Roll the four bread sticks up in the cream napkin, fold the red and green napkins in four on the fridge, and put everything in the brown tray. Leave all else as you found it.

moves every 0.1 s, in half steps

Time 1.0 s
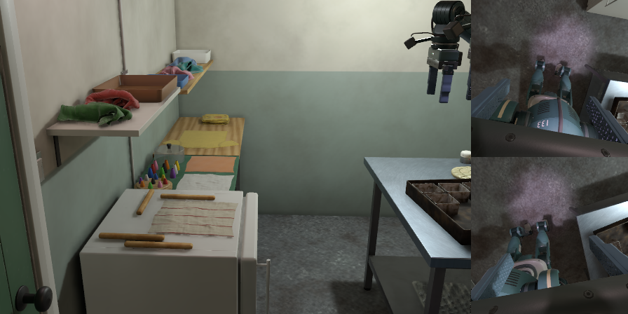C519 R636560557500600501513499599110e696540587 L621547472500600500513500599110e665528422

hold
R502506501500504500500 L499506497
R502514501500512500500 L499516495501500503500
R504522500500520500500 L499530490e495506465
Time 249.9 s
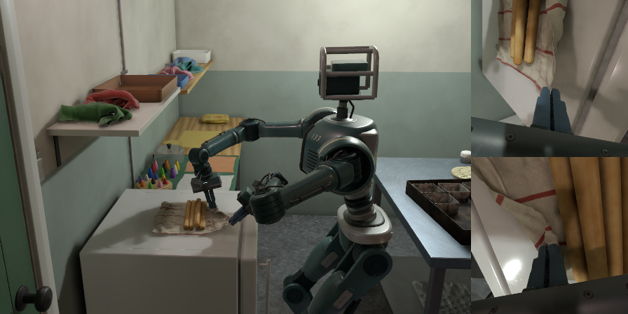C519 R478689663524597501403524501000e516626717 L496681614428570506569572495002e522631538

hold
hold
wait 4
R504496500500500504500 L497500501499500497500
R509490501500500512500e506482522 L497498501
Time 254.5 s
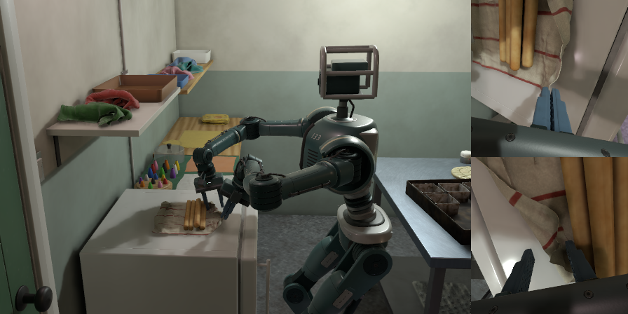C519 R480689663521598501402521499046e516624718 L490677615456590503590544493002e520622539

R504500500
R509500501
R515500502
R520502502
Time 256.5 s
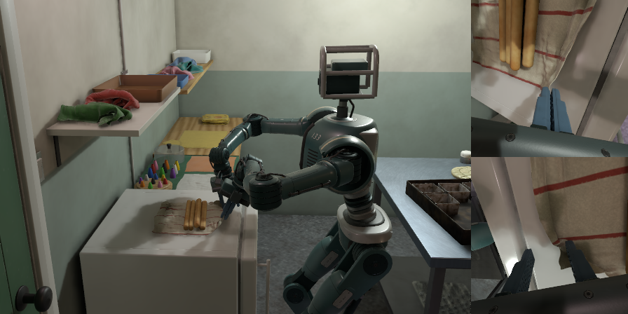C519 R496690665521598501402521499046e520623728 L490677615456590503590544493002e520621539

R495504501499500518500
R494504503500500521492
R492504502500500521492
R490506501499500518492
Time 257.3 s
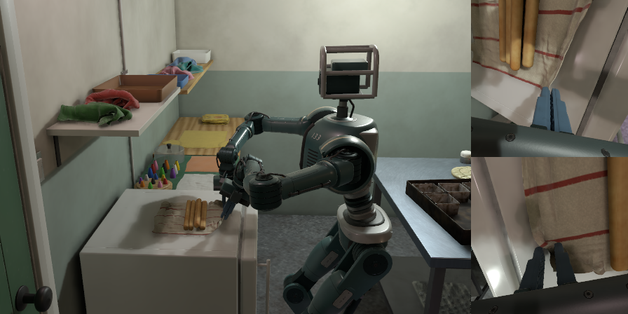C519 R492692666500600501400500499015e521622732 L490677615456590503590544493002e520621539

R488500500500500500494
R493500500500500500495
R498500499500500500497
R500500500500500500497
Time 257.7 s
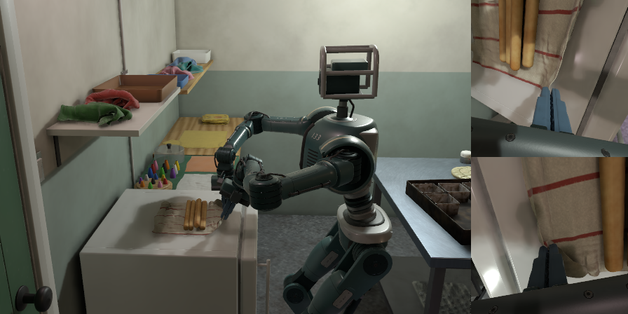C519 R490691666500600501400500499002e521622731 L490677615456590503590544493002e520621539

hold
hold
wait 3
R500494500501500503500
R500486500500502507500
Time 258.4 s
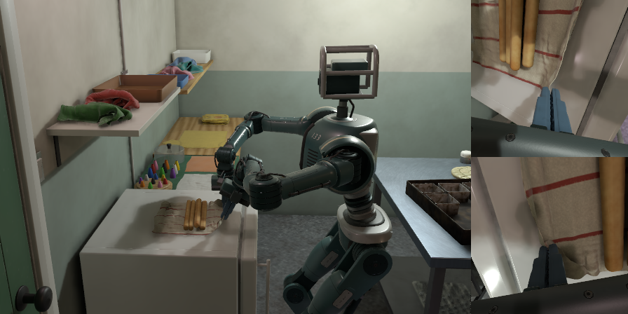C519 R490691666499600501400499499002e521621732 L490677615456590503590544493002e520621539

R500476500500502512500
R500470500498502515500
R496468500499502518500
R494468499500502521500
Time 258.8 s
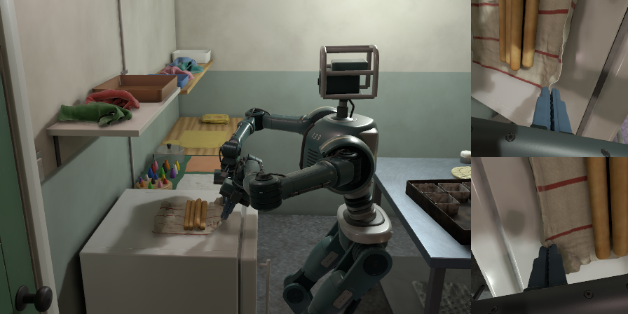C519 R490685666488599500401488500002e522618734 L490677615456590503590544493002e520621539

R493468500500500523500
R491470499501500526500
R493476500500500521500
R495482501499500513500
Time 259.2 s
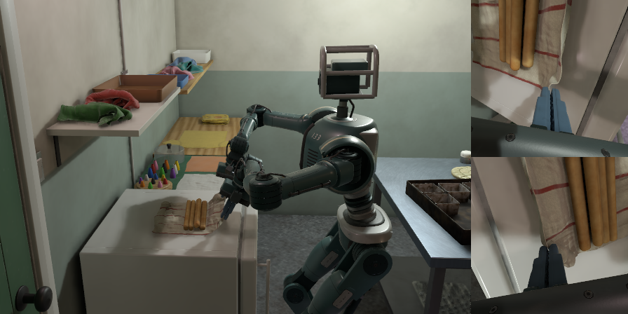C519 R488679666472596501404472501002e524615736 L490677615456590503590544493002e520621539

hold
R498498499
hold
hold
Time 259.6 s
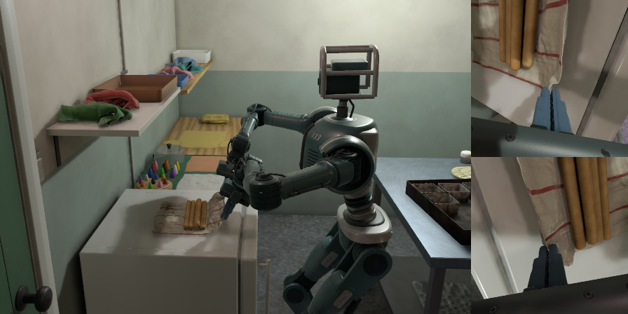C519 R488678666469595500405469501002e524614736 L490677615456590503590544493002e520621539

R501500503 L498498499
R496494511 L496494500499498495500
R489486519501498498500 L488486500500496488500
R479480527500498496500 L482480503500492484500
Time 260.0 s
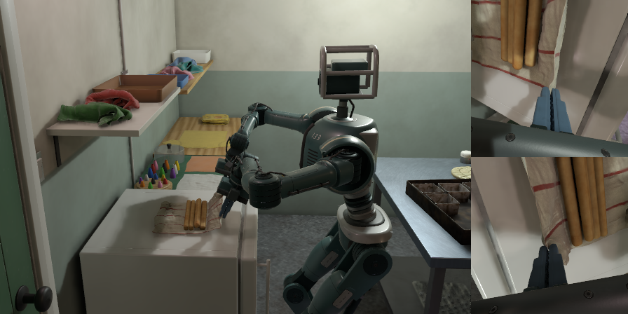C519 R486676668470595500405470500002e525614738 L488675615461592502592539495002e520620539

R473476530501498494500 L475476504499490481500
R469476528501496494500 L472478504499490478500
R467480520502496492500e502486501 L468480502499492478500
R462486513502498489500e494488490 L465486500499494481500
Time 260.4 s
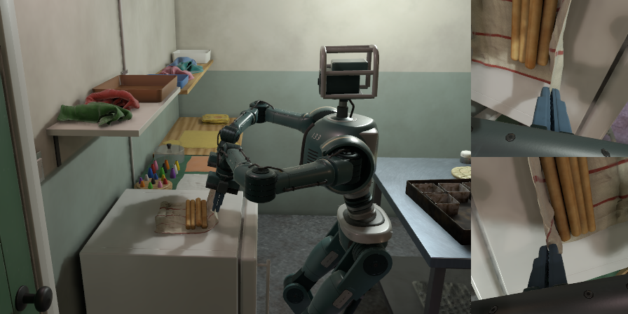C519 R480671673476597499403476497002e526612740 L482670617475597500597525501002e517618544

R459490506501500487500 L462490498498496483500
R456492504502502485500 L456492495498498483500
R454496503502502485500 L455494494499500486500
R455500501502500485500 L456500493499500486500
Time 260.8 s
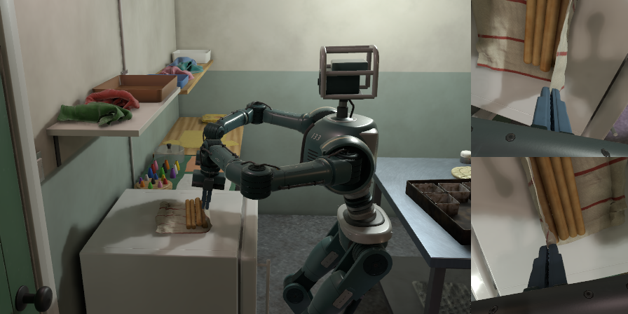C519 R470670673487599499401487498002e523611734 L473668617487599501599513502002e515617549

R458504501504500486500 L456506493497500485500
R459512504504500486500 L457514494497498485500
R460520505503500488500 L460522493498498487500
R468522502502502489500 L469522493498500492500
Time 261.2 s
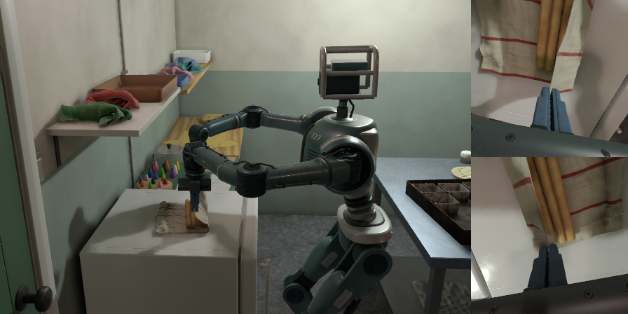C519 R462672673497600500400497497002e518614725 L464671616498600501600502502002e512619555

R480518502502502492500 L480518495499500495500
R489512503 L490510494498500496500
hold
hold
hold
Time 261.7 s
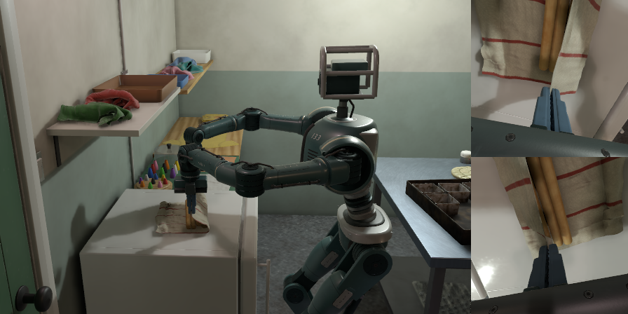C519 R460674673500600500400500498002e517615721 L463673617500600501600500502002e511620558

R493504505502500501500 L494506494
R485510505 L487510495498500503500
R479516504501500503500 L481516493
R477518503502500504500 L478518494498498503500
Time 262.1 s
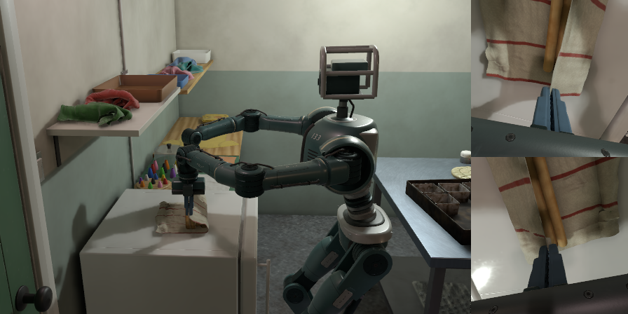C519 R457676673498600499400498497002e516616719 L460675616499600501600501502002e511621559

R477520503502500504500 L478520494498498503500
R479522504501502505500 L478522494497500505500
R479524504500502507500 L478524494496500507500
R480524502502500508500 L478524494498500508500e501504503
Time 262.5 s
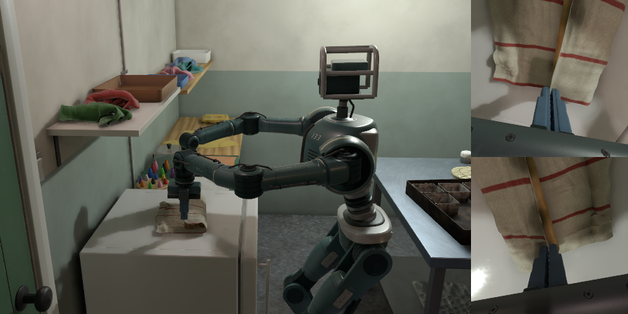C519 R452680673495600499400495498002e515619717 L455679617495600500600505502002e510623561

R480524502502500508500 L481526493498500508500e498502503
R482524503502500508500e499506495 L482528494498500508500
R486520504 L485524494
R491510504 L490514494497500505500
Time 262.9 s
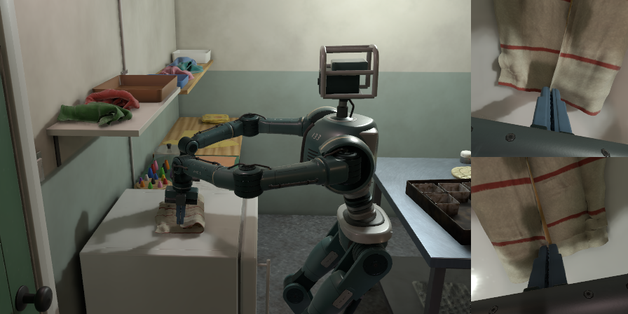C519 R449684672490600500400490497002e515620715 L452683616491600501600509502002e510623562

R498510503501502503500 L497512494498500503500
R498508503 L499506495
R500506504502500501500
hold
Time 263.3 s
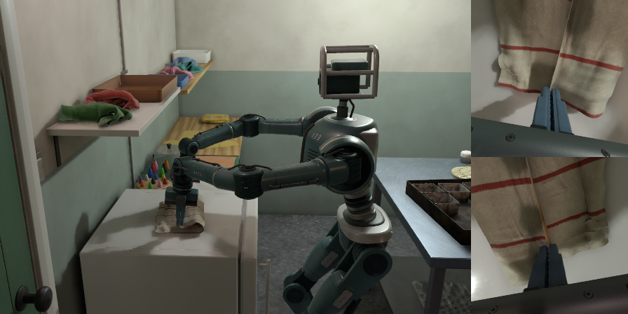C519 R449684672489599499401489497002e515621716 L451684616490599501599510502002e510623562

R499504506503500499510 L499504495497498501510
R494502506502500501507 L496504495499500502507
R491500499501500503509 L492504498498500503512
R486498496501500505500 L489502498499500506500
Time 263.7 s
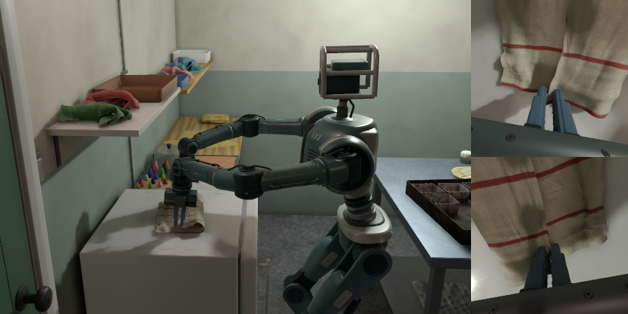C519 R448684673488599500401488498012e515621715 L450684616488599499599512502015e510624562

R482500499500500507514 L486502501499500506511
R481502501499500506500 L484502500500500504500
R480504498500500504505 L484504500500500504505
R480506498500500504500 L482504499500500504500
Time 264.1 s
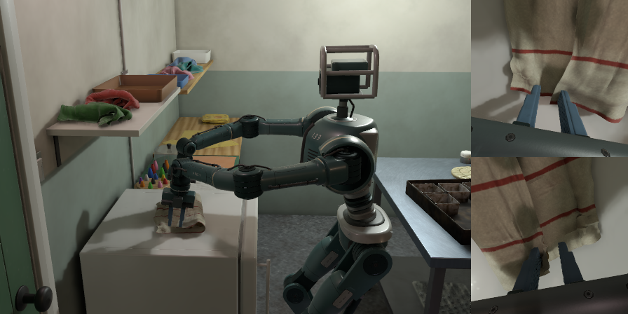C519 R444684673484599500401484497026e515621713 L447685615484599499599516502027e510624563

R482508499500500504500 L484506500500500504500
R486512501500500504500 L486508501500500504500
R487518499501500505500 L488512500501500505500
R486520501500500507500 L487512499500500507500
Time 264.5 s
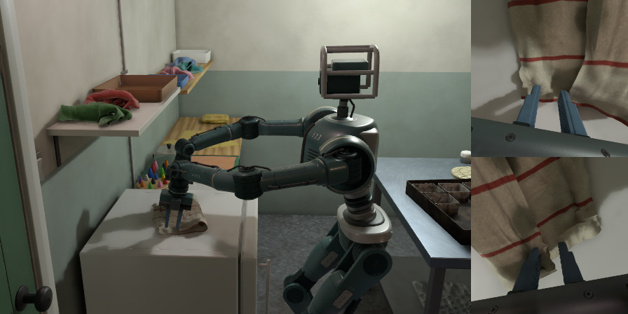C519 R441685673480598500402480497026e514622711 L444686615480598500598520502027e509625564

R486524501500500507503 L484510500499500506503
R486526501499500506500 L486506501499500506500
R487528502499500506500 L488504500501500505500
R492528502 L491502499501500503500
